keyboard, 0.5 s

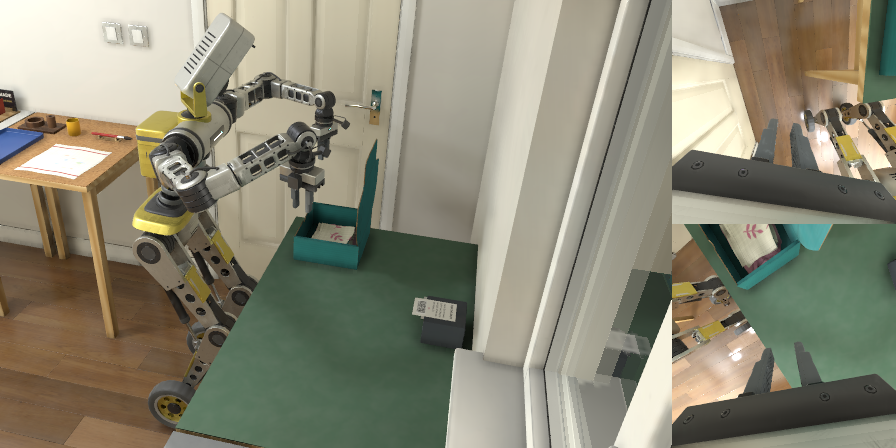R -51 824 1491, 3 99 11, 87 3 -50, 30. L 0 972 2146, 1 100 -4, -57 -3 -82, 19. Base. Camera 1124, 2 51 86, 100 -5 0

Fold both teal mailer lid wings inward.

R> d24 r6 w15 i1 q3 l1 L> d36 r31 s24 k8 e13 l2 z3
